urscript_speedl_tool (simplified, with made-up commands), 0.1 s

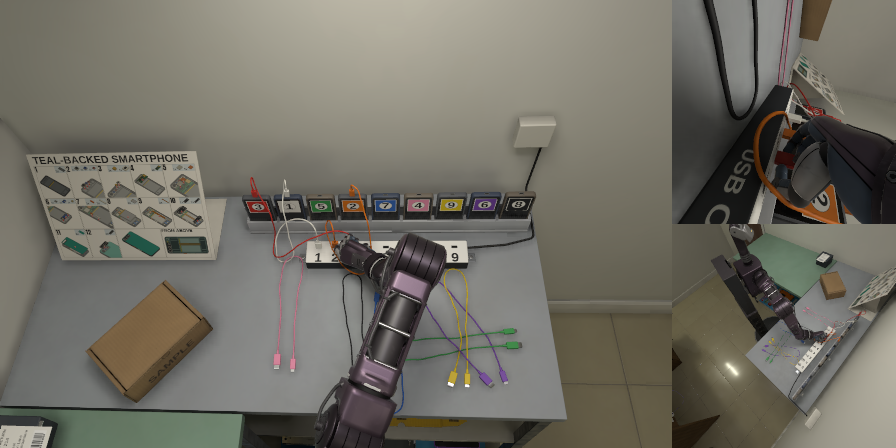R -55 1196 671, -1 50 86, -99 -14 7, 7, tips 14 27 90, 14 55 92, 6 37 59, -8 34 53, -19 34 47. Base. Camera 1240, -7 85 52, 100 8 0

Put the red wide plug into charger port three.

speedl(in_tool([-0.001, -0.004, 0.000, 0.00, 0.00, 0.00]), a=5)
rq_move(216)
set_thumb([0.000, 0.000, 0.000])
set_index([0.000, 0.000, 0.000])
set_middle([0.000, 0.000, 0.000])
set_ring([0.001, -0.001, 0.011])
set_little([0.000, 0.000, 0.000])
set_base([0.000, 0.000, 0.00])
